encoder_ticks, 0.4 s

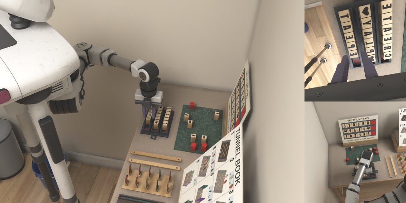R joints -57 84 87 137 92 96 61, 565 -65 61, 0 0 -100, 64 -77 0, 29. Torso joints 621. Base. Camera -41 -838 966, 48 59 -65, 78 -63 0
1401,3001,3038,3601,3095,3145,2737,29,621,0,0,2048

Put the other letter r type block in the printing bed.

1547,3010,3016,3500,3079,3141,2409,29,621,0,0,2048
